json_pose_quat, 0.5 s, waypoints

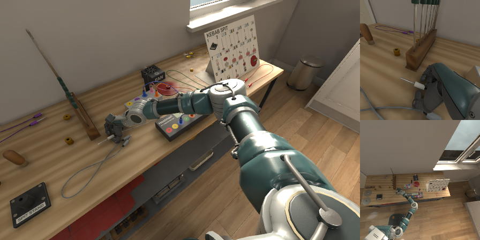R 627 10 -3, -14 50 -86, 97 26 -1, 15, tips 17 26 106, 17 68 108, 6 43 75, -10 40 66, -22 39 60. Base. Camera 121 -42 595, 56 -33 -76, -51 -86 0
{"arm": {"position": [0.627, 0.010, -0.003], "rotation": [0.213, -0.587, -0.765, -0.160], "gripper": 0.015, "thumb": [0.017, 0.026, 0.106], "index": [0.017, 0.068, 0.108], "middle": [0.006, 0.043, 0.075], "ring": [-0.010, 0.040, 0.066], "little": [-0.022, 0.039, 0.060]}, "base": [0.000, 0.000, 0.000]}

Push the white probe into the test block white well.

{"arm": {"position": [0.626, 0.010, -0.004], "little": [-0.021, 0.039, 0.060]}}
